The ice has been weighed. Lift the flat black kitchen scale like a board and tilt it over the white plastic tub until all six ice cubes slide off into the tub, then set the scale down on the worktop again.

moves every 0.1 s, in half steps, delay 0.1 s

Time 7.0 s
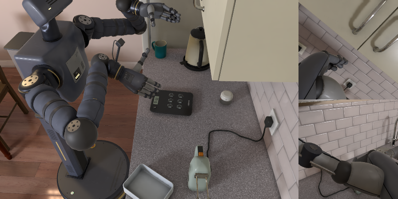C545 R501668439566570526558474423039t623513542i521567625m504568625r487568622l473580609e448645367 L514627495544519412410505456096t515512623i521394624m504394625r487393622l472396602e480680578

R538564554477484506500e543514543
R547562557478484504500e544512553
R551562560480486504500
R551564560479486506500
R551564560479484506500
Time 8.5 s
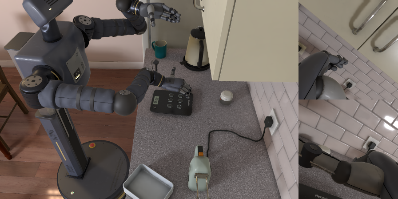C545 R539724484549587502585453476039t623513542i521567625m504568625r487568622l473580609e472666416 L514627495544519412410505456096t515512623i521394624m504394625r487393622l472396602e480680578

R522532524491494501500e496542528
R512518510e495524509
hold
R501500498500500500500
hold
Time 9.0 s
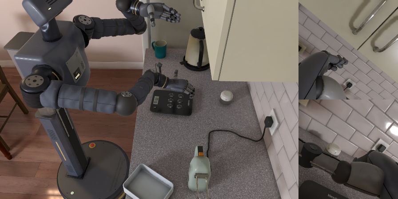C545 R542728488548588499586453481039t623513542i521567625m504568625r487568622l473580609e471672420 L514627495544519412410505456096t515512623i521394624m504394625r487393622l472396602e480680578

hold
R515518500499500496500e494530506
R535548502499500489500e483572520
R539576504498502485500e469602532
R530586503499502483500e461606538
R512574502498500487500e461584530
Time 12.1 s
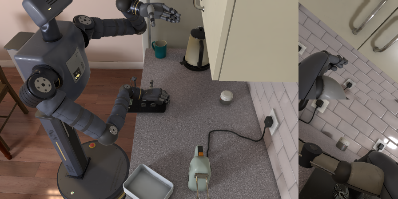C545 R515745493564577501577436490035t623513542i520564626m503562623r488566621l473580609e449714416 L513627495544519412410505456096t515512623i521394624m504394625r487393622l472396602e480680578

R481422500492502464500i500502499m501505502r500501500e512486502
R465424504493502462500e507492504
R446434506491502462500r500500499e498504506
R431446506488502463500e475526505
R416460507488500463500e448550505
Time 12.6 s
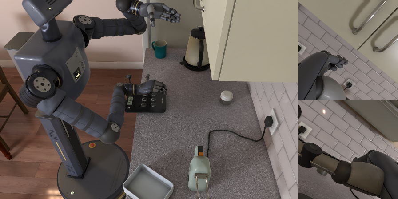C545 R507725494585552495552415495039t623513542i521567625m504567625r488568621l473580609e448714417 L514627495544519412410505456096t515512623i521394624m504394625r487393622l472396602e480680578

R404472506488500463500e430560503
R424484503492500472500e442548503
R463494503496500486500
hold
hold
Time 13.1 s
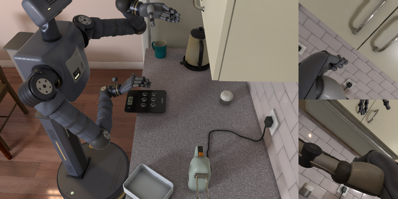C545 R490719495595531492531405501039t623513542i521567625m504567625r488568621l473580609e438723417 L513627495544519412410505456096t515512623i521394624m504394625r487393622l472396602e480680578

hold
R498502499
hold
R496502499
hold
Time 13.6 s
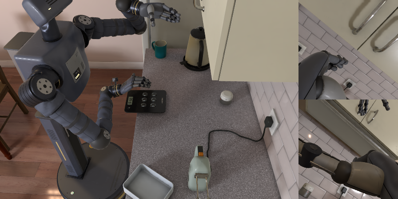C545 R491719495595531492531405501039t623513542i521567625m505567625r488568621l473580609e438723417 L513627495544519412410505456096t515512623i521394624m504394625r487393622l472396602e480680578

hold
hold
R494500500499500497500t500498503i500503500m499504501r500503500l500502500
R458502500496500486500t487486534i500509500m500510501r500509500l500499500e463524499
R420508500493500475500t463481559m500509500e423546497
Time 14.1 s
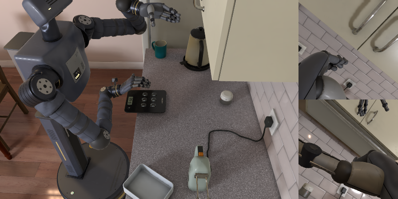C545 R489719495595529492529404502042t622512545i521569625m504569625r488570621l473581609e438723417 L514627495544519412410505456096t515512623i521394624m504394625r487393622l472396602e480680578

R403516503491500470500t435484567e409548497
R402522505489498469500t413498549e417538497
R408532505489496469500t428506524e427530498
R417544506490496472500t457509507e430524501
R427554507491498476500t484512500e439518508
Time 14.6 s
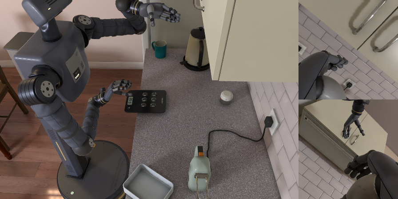C545 R463726496600500493501401512063t519499624i521576625m504576625r488577621l472579609e413735417 L514627495544519412410505456096t515512623i521394624m504394625r487393622l472396602e480680578

R436562505491498482500t496512500e442516511
R451566504492498487500t499513500e447512515
R466568500493498489500t500504500i500498500m500499500e452510521
R485566500494498492500t501514499i499492499m500496499e471506527
R502560501t500502500i500499500m499500500
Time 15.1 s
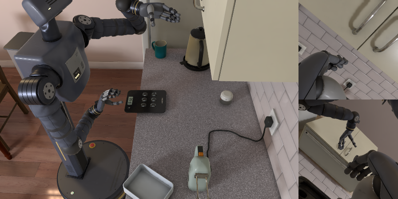C545 R451742497599486495487403519045t515514624i521574625m504575625r488577621l473579609e401738422 L513627495544519412410505456096t515512623i521394624m504394625r487393622l472396602e480680578

R517542499499500496500t501514499i500496500m500498500
R523524499500500494500t500499501i500505501m500502501
R518510497t500499500
Ri500504500
hold
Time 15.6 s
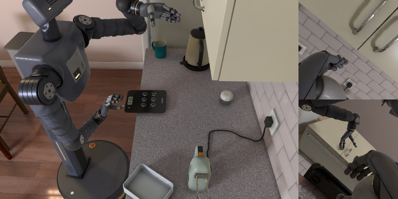C545 R455748497598483495484403519042t515519624i521576626m504576625r488577621l473579609e403738426 L514627495544519412410505456096t515512623i521394624m504394625r487393622l472396602e480680578

R500500500t500499500
R504500501t500504500i500495500m500496500r500496500l500496500
R525500499t500505500m500495500r500495500l500495500
R549498496t500505500i500495500m500495500l500495500
R566496495501498498500t500504500i500495500m500495500r500496500l500495500
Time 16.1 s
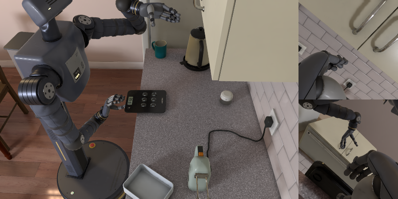C545 R458749496598483495484403519035t515521624i521572625m504572625r488573621l473575609e404738426 L513627495544519412410505456096t515512623i521394624m504394625r487393622l472396602e480680578

R569498494t500504500i500495500m500495500r500496500l500495500
R549498496499500497500t500504500i500495500m500495500r500496500l500495500
R525498499t500504500i500494500m500495500r500496500l500495500
R508500500500500500500t500504500i500494500m500495500r500496500l500495500
Rt500504500i500499500m500495500r500496500l500495500
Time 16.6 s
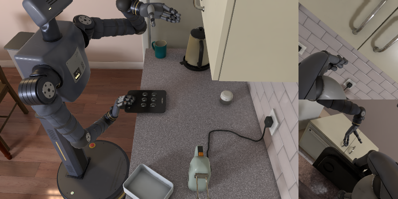C545 R471748496598481496482404519022t515528624i521565626m504564626r488566621l472567609e411736428 L514627495544519412410505456096t515512623i521394624m504394625r487393622l472396602e480680578

Rt500504500m500495500r500496500l500495500
Rt500504500i500500499m500499500r500496500l500495500
Rt499504500r500496500l500495500
Rt499504500r500496500l500495500
Rt500505500m500499499r500496500l500495500
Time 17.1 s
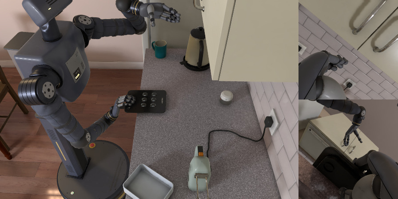C545 R471748496598481496482403519016t515534624i521566625m504563626r488560621l472559609e411736428 L513627495544519412410505456096t515512623i521394624m504394625r487393622l472396602e480680578

Rt500505500r500495500
Rt500505500r500501500l501500500
Rt500501500r500499500l501503500
Rt501509497i500495499m500497499r500498499
Rt502517493i500490497m500494498r500496499
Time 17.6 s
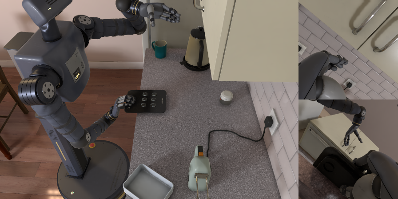C545 R471748496598481496483403520012t515537625i521566625m504563626r488560622l472559610e411736428 L513627495544519412410505456096t515512623i521394624m504394625r487393622l472396602e480680578

Rt503524489i499486495m500491496r500495498
Rt502522490
Ri499486496r501495498l500499499
hold
R499498497m501492497l500499500
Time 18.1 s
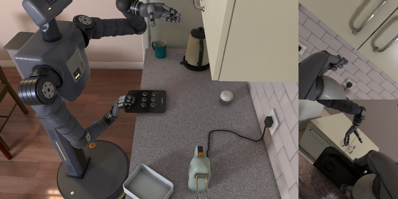C545 R471748496598482496483403520008t515540624i520564625m503562625r488559622l473559609e411736428 L514627495544519412410505456096t515512623i521394624m504394625r487393622l472396602e480680578

R499494497498500493500
R498488499493500487500
R500484500493500487500
R500484500493500487500
hold
